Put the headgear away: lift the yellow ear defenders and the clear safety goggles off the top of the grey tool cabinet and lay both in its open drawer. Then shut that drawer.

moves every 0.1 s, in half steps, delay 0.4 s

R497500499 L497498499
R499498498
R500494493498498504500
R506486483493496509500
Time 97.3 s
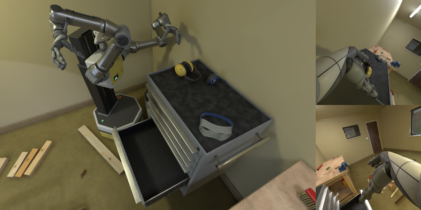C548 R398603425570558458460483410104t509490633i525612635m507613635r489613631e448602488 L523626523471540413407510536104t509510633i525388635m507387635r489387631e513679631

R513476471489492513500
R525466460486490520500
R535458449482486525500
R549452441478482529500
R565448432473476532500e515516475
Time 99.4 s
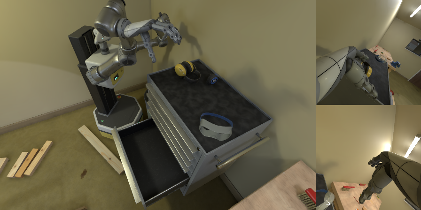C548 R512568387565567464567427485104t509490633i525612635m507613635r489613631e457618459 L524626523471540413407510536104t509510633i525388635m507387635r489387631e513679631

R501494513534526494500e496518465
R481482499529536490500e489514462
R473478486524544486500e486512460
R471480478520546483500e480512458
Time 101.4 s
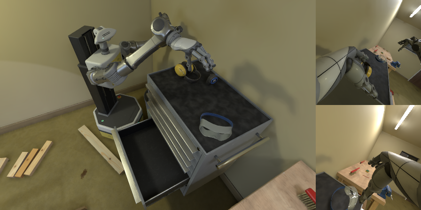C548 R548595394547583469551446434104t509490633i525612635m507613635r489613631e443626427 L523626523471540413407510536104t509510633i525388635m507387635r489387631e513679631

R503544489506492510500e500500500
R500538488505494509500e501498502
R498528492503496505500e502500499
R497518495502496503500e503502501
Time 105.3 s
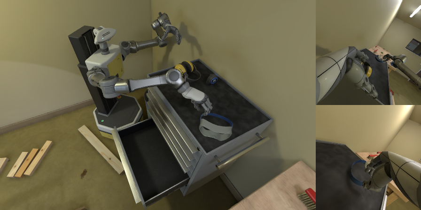C548 R561657385535592484572463441024t515531633i525571635m506573634r489574631e437640413 L524626523471540413407510536104t509510633i525388635m507387635r489387631e513679631

Rt500499500i500499500r500499500
Rt500501500i500499500m500498500r500499500
Rt500505499i500496499
R498498501t500500501i500498500m500499500r500498500
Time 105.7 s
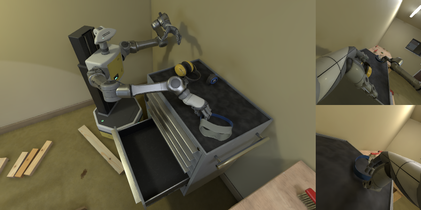C548 R562664384535592484572463441024t515531634i525571635m506572635r489571631e438644412 L523626523471540413407510536104t509510633i525388635m507387635r489387631e513679631

Rt500502501i500496500m500496500r500495500
Rt500502501m500495500
Rt501505500i500496500r500495500
Rt501505500i500496500m500495500r500495500
Rt501505500i500496500m500495500r500495500
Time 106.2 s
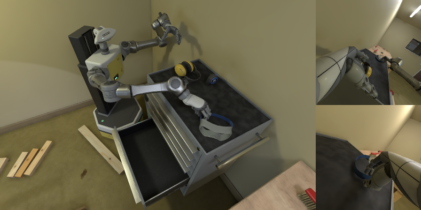C548 R562664384535592484572463441020t516533634i525568635m506570635r489570631e438644412 L523626523471540413407510536104t509510633i525388635m507387635r489387631e513679631

Rt500500499i500495500m500495500r500499500
Rt500499500i500495500m500495500
Ri500495500m500495500
Ri500501500m500495500r500501500
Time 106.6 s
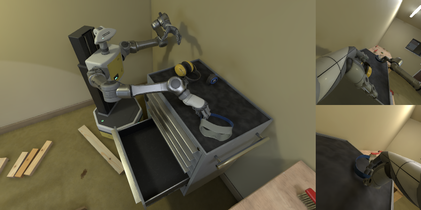C548 R562664384535592484572463441011t516536635i525563635m506564635r489564632e438644412 L523626523471540413407510536104t509510633i525388635m507387635r489387631e513679631

Rt501507498i499497499m500500499r500499500
Rt502516495i499493497m500499498r500498499
Rt502522492i498488495m500497497r500497499
Rt502519493i498488495r500497499
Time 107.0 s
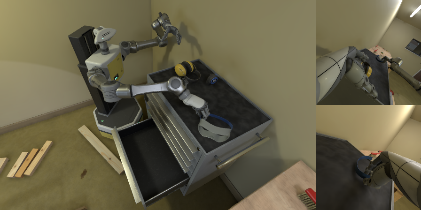C548 R562664384535592484572463441007t516536635i525559636m506558635r489563632e438644412 L523626523471540413407510536104t509510633i525388635m507387635r489387631e513679631

Rt501518493i497487495m500496498
Rt501518493
Rt501518494r500497499
Rt501518493r500497499
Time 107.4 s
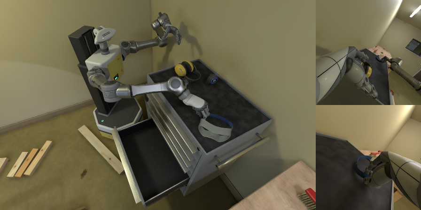C548 R562664384535592484572463441002t517540634i525559635m506557634r489562631e438644412 L523626523471540413407510536104t509510633i525388635m507387635r489387631e513679631

Rt501518493
R497492502t501518493
R495474503t501518493e506486510
R495454503t501518493
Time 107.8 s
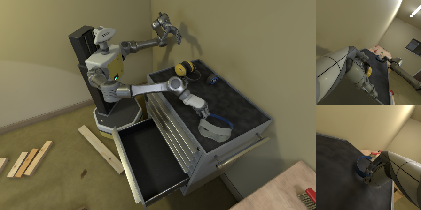C548 R562664384535592484572463441001t517540634i524559635m507556634r489562631e438644412 L523626523471540413407510536104t509510633i525388635m507387635r489387631e513679631

R493438504t500518493r500497499
R491436505t500517493
R491438505t500517493
R492448502t500517493
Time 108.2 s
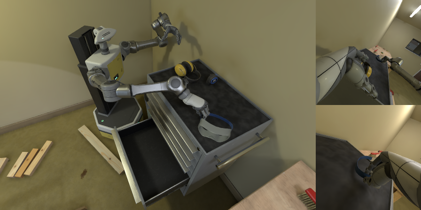C548 R562661384535592485572463441001t517540633i524559636m507556634r489562631e438641413 L523626522471540413407510536104t509510633i525388635m507387635r489387631e513679631

R495470503t500517494
Rt500517494r500497499
R498496501t500517494
Rt500518494
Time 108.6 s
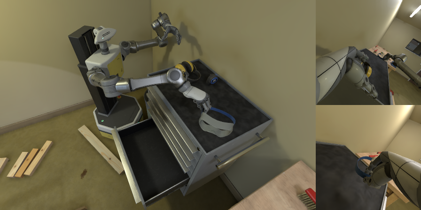C548 R561648385535592485572463441001t517540633i524559636m507556634r489561631e439637416 L523626523471540413407510536104t509510633i525388635m507387635r489387631e513679631

R489496497499502498500t500518494
R459496485500508500500t500518494
R428496468500512500500t499517493e444490468
R409494459500516500500t499517493r500496499
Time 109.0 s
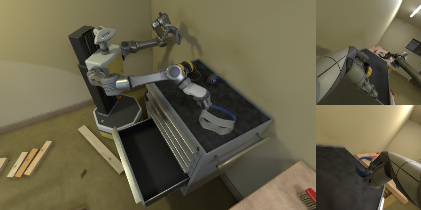C548 R561646385535592485572463441002t517540633i524559636m507556634r489561631e439636417 L523626523471540413407510536104t509510633i525388635m507387635r489387631e513679631

R400494456501518502500t499517493
R400494456501518502500t499517494
R399494455501518502500t499517494
R399494455499520503500t499517494
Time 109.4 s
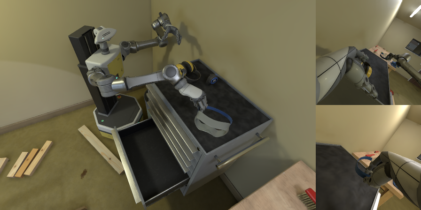C548 R551646380534592482568463436001t517540634i524559636m507556634r489561631e427634410 L523626523471540413407510536104t509510633i525388635m507387635r489387631e513679631

R399496455499520503500t499517494e431500480
R399498455500518500500t499518494r500496498
R399504455500518500500t499518494
R403520457501520502500t499518494
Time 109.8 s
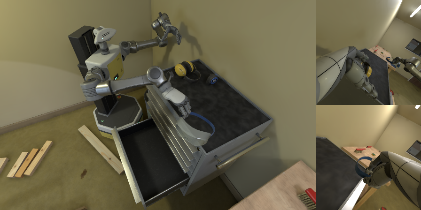C548 R532645371532592479560463429002t517540633i524559636m507556634r489561631e414635404 L523626523471540413407510536104t509510633i525388635m507387635r489387631e513679631

R412542461499520503500t498517494r500497499
R431566469498518501500t498517494
R449586476500514500500t498517493
R469598486500510500500t498517493
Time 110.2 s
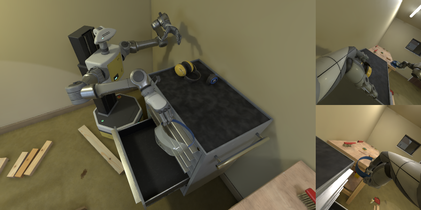C548 R508646360528592474547463420001t517540634i524559636m507556634r489560631e394637399 L523626523471540413407510536104t509510633i525388635m507387635r489387631e513679631

R485604495500508500500t498517494e487520494
R496606500499506503500t498517494
R500606504499504503500t498517494
R502606503500504500500t498517494m499497499
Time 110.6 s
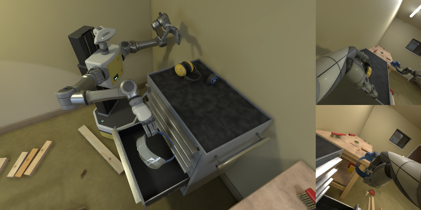C548 R495659354525592471538463415001t517539634i524559636m507556634r489560631e384643396 L523626522471540413407510536104t509510633i525388635m507387635r489387631e513679631

R502606503502504499500t498517494
R501608506500504500500t497517494e524520493
R501606509500504500500t497517494
R500604512501504502500t497517494
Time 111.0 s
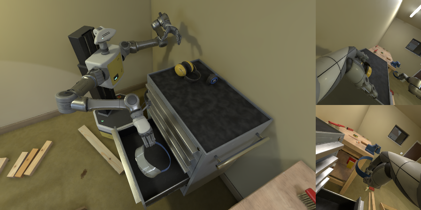C548 R493683353523592469534463414002t517539634i524559635m507556634r489560631e382647395 L523626522471540413407510536104t509510633i525388635m507387635r489387631e513679631

R501606513501504502500t497517494
R500606516500504500500t497517494
R498606517500504500500t497517494e541534495
R498604520501504502500t497517494e544536495
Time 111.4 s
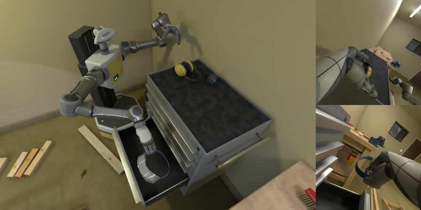C548 R494706353522592469531463412002t517539634i524558635m506555634r489560631e386652393 L523626522471540413407510536104t509510633i525388635m507387635r489387631e513679631

R499602522503504501500t496517494e545538497
R498602524503504501500t496517494
R498604524501504502500t496517494
R498604524501504502500t496517494
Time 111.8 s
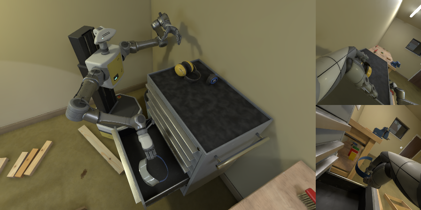C548 R494730356520593469529464411002t517539634i524558635m506555634r489560631e393659392 L523626522471540413407510536104t509510633i525388635m507387635r489387631e513679631

R500604523t496517494e546554503
R498604520501502502500t496517494e545558506
R498602517t496517494e543566510
R498602513501502502500t495517494e539570512
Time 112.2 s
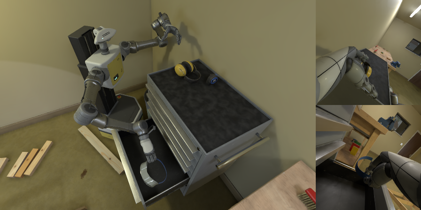C548 R494753361518594470526466410002t517539634i524558635m506555634r489560631e401669391 L523626522471540413407510536104t509510633i525388635m507387635r489387631e513679631

R499594510t495517494e539564514
R498588508500502500500t495517494r500496498e532564516
R499578505t495517494e523560516
R499568505t495517494e519554517
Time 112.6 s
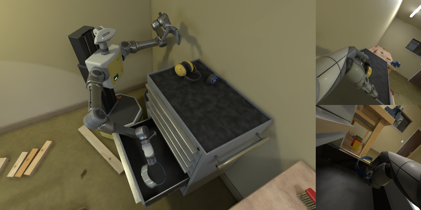C548 R494780365517594471525467409002t517539634i524558635m506555634r489560631e412685393 L523626522471540413407510536104t509510633i525388635m507387635r489387631e513679631

R499558503t495517494r500497499e519548517
R498552501t495517494e516544516
R498542501t495517494e515538514
R499532503t494517494
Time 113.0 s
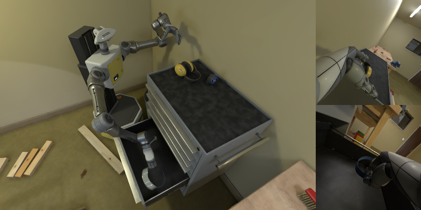C548 R494799367516594471524468408002t517539634i524558635m506555634r489560631e418698396 L523626522471540413407510536104t509510633i525388635m507387635r489387631e513679631

R499522503t494517494
R500510500t494517494
Rt495518494i499487495
Rt495518494
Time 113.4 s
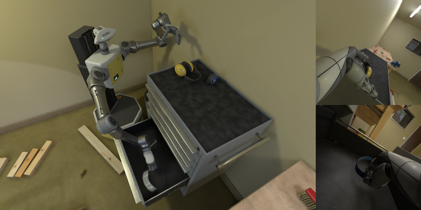C548 R493810367516594471524468408002t517539634i524558635m506555634r489560631e420706399 L523626522471540413407510536104t509510633i525388635m507387635r489387631e513679631

R498496501t495518493
Rt495519493i497489495
Rt495519493i497490496r500496498
R500496500t495519493
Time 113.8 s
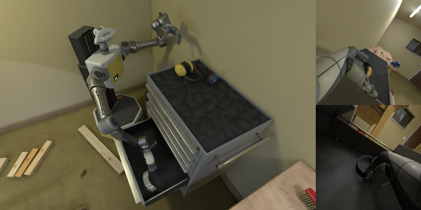C548 R494813367516594471524468408001t517539634i524558635m506555634r489559631e421707399 L523626522471540413407510536104t509510633i525388635m507387635r489387631e513679631

R502496499t495519493i498489495
Rt495519493
Rt495519493
Rt495519493
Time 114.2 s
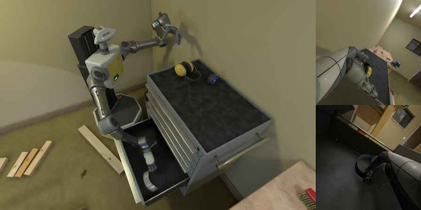C548 R493813367516594471524468408001t517539634i525557635m506555634r489560631e421707399 L523626522471540413407510536104t509510633i525388635m507387635r489387631e513679631

Rt495517494i497490496r500497499
Rt498508498i499495499m500499500r500499499
Rt500499500i501500500m500501500r500501500
Ri501500500
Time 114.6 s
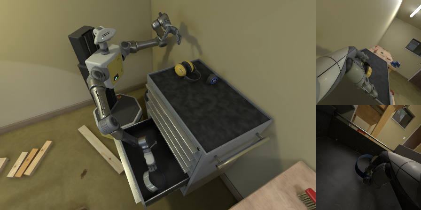C548 R494812367516594471524468408001t517539634i526557635m506555634r488560631e421707399 L523626522471540413407510536104t509510633i525388635m507387635r489387631e513679631

Ri500501500m500501500r500501500
Rt500500499m500501500r500501500
Rt500499500i500502499m500502500r500502500
Rt500497500i500503499m500503500r500503500
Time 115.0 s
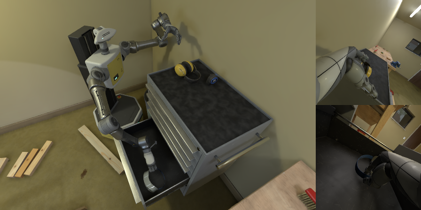C548 R494812367516594471524468408004t516537634i526558636m506556634r488561631e421707399 L523626522471540413407510536104t509510633i525388635m507387635r489387631e513679631

Ri500503499m500503500
Ri500503500m500503500r500502500
Rt500501500i499503501m500505501
R498494501t500498500i499506501m500508501r500504500
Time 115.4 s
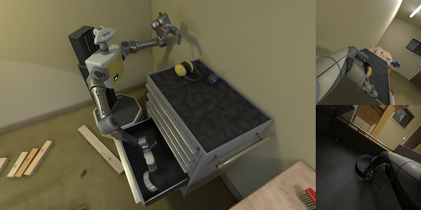C548 R494812367516594471524468408007t516536634i526560635m506557634r488563631e421707399 L523626523471540413407510536104t509510633i525388635m507387635r489387631e513679631

R498490501t499494500i499509500m501511501r500508500
Rt499491500i500510500m501511501r500509500
Rt499494500r500507500
Rt500498500
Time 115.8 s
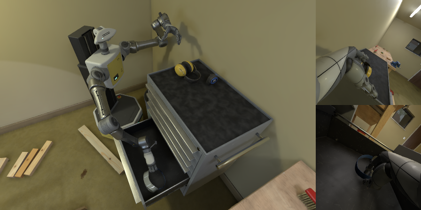C548 R494812367516594471524468408014t516534634i525565636m506564635r488566631e421707399 L523626522471540413407510536104t509510633i525388635m507387635r489387631e513679631

hold
R499496503
R499474505
R495444507e492458486
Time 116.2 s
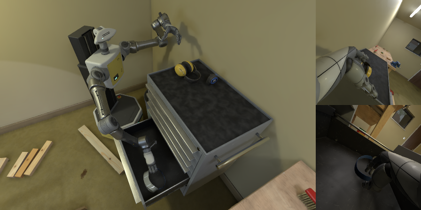C548 R494811367516594471524468408032t515526634i525574636m507574636r488575631e420707399 L523626523471540413407510536104t509510633i525388635m507387635r489387631e513679631

R493416509500496500500e478436478
R493400511501490502500e467424475
R495390507500484504500e458418476
R498386504499476505500e453416479
R497386506497470506500t500498500i500502500m500502500r500502500e446416483
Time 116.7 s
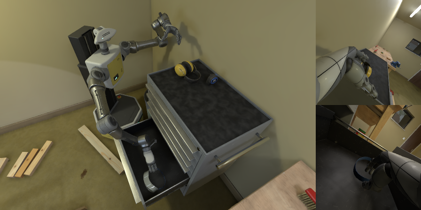C548 R493806367516594471524468408032t515527634i525575636m507575636r488575631e419702397 L523626522471540413407510536104t509510633i525388635m507387635r489387631e513679631

R495384512498466508500t500499500i499500500m500500499r501500500e439416487
R494386517498464508500t499497500i500503500m500503500r500503500e435422492
R494386522500462507500t500499500i500500499m500501500r501500500e432426498
R492388526500462507500t499496500i500504500m500504500r500504500
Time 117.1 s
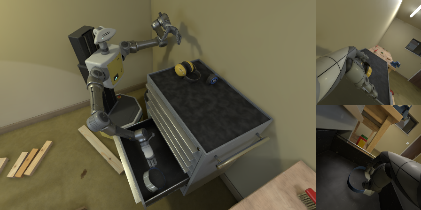C548 R492781369518595473538468413032t515527634i525575636m507575636r488575631e407680391 L523626522471540413407510536104t509510633i525388635m507387635r489387631e513680631

R493388527497462506500t500499500i500501500m500501500r500501500
R493386527497462506500t499496500i500504500m500504500r499504500
R491388528497462506500t500499500i500501500m500501500r499500500
R491388528499462505500t499496500i500504500m500504500r500503500
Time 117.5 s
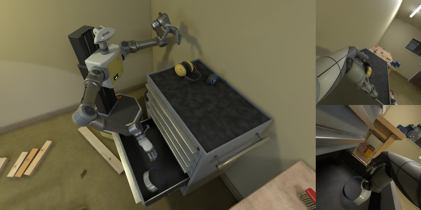C548 R491760373519595476559469425036t514525634i525577635m507577636r489578631e396668390 L523626522471540413407510536104t509510633i525388635m507387635r489387631e513679631

R491388528498462504500t500499500i500501500m500501500r500501500
R492390530498464504500t499496500i500503500m500503500r500504500
R491390533496464505500t500499500i500501500m499500500r500501500
R491390536496464505500t499496500i500504500m500504500r500504500
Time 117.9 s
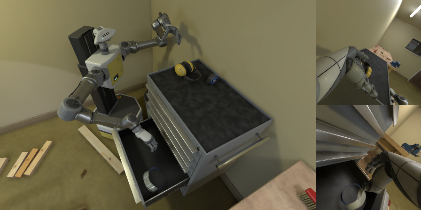C548 R490733379520596479581472448042t514522634i525580635m507580635r488580631e376655393 L523626522471540413407510536104t509510633i525388635m507387635r489387631e513680631

R489392537496464505500t500499500i500501500m500501500r500501500
R489394537496464505500t499497500i500503500m500504500r500504500
R489394541496462505500t500499500i500501500m500500499r500501500
R488394542496464505500t499497500i500504500m500503500r500504500
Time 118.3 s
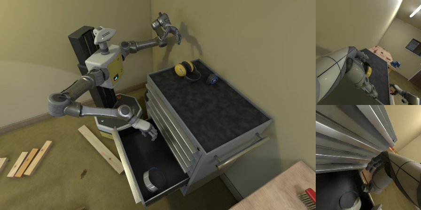C548 R488710386523596483592473473047t513519634i525582635m506582636r488583631e365651396 L523626522471540413407510536104t509510633i525388635m507387635r489387631e513680631

R489394544495464503500t500499500i500501500m500501500r501500500
R490396546495464503500t499497500i500503500m500504500r500503500
R490396546496464505500t500499500i500499500m500501500r501500500
R488396547496464505500t499496500i500503500m500503500r500504500e525466504
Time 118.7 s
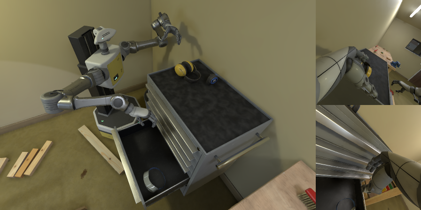C548 R486687394524596486597475500052t513516634i525585635m506585635r488586631e361649398 L523626522471540413407510536104t509510633i525388635m507387635r489387631e513680631

R489398548495464503500t500499500i500501500m500500501r500501500e529460506
R493402548495464503500t499497500i500504500m500503500r499504500
R501414548495464503500t500499500i500501500m500501500r499500500
R508426549494464501500t499496500i500504500m500504500r500503500
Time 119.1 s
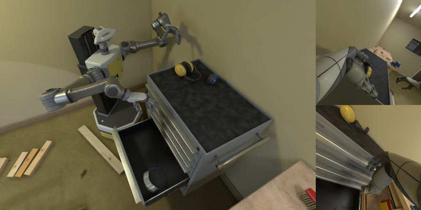C548 R484668402526596489595477523057t513514634i525587635m506588635r489588631e362646398 L523626522471540413407510536104t509510633i525388635m507387635r489387631e513680631

R514438552494464501500t500499500i500501500m500501500r501500500
R521450552494464501500t499497500i500504500m500504500r500504500
R527462554494462501500t500499500i500501500m500501500r500501500
R534476554496462500500t499496500i500504500m500504500r500505500e561464517
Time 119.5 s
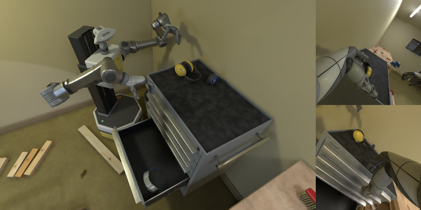C548 R483647413527596492585480549062t512512634i525590635m507590635r488591631e369638400 L523626523471540413407510536104t509510633i525388635m507387635r489387631e513679631

R540488556495464499500t499493500i500506500m500506500r500507500
R544496555492464498500t498491500i500509500m500509500r500510500
R547502556492464498500t498489500i500511500m500511500r500510500
R548502558494464497500t498489499i500511500m500511500r500510500
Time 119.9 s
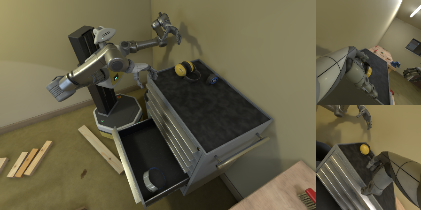C548 R488635425529596496565484574068t512509634i525593635m507593636r489593631e384628403 L523626523471540413407510536104t509510633i525388635m507387635r489387631e513679631

R548502558494464497500t499491499i500509500m500510500r500509500e577482524
R547502556494464497500r500507500e579482528
R545502557492462498500t500497499i500502499e584488532
R547502556491464496500t500499500r500501500
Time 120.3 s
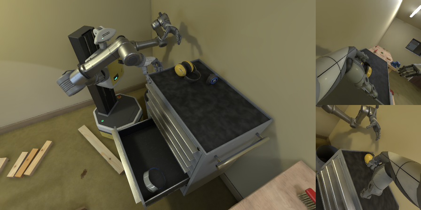C548 R497635436531595498545487588087t510499634i525603636m507602636r489604631e394624406 L523626523471540413407510536104t509510633i525388635m507387635r489387631e513679631

R548504558493464495500e588508532
R547504556493464495500i500504499e590512535
R547504556491464496500e593512543
R547502556490464494500e594516549
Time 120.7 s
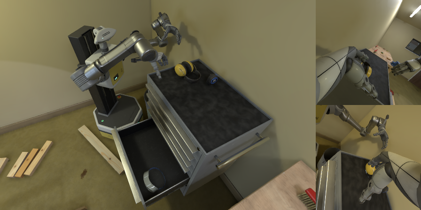C548 R509636450532595502515492599104t509490633i525609636m507612636r489614632e415621414 L523626523471540413407510536104t509510633i525388635m507387635r489387631e513679631

R548502558490464494500
R547504556491466493500
R543508554491466493500
R540508548491468493500
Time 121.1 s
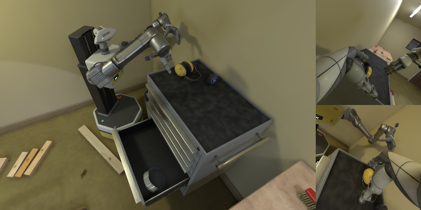C548 R520637462534594506488499599104t509490633i525612635m507612636r489613632e434623422 L523626523471540413407510536104t509510633i525388635m507387635r489387631e513679631

R538508545490472494500
R530508540493476495500
R525508534493480495500
R517506520495486496500
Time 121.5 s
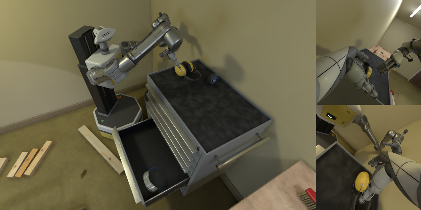C548 R529638472536593509465505594104t509490633i525612635m507612636r489613632e446624433 L523626523471540413407510536104t509510633i525388635m507387635r489387631e513679631

R505502509
Re504496511
hold
hold
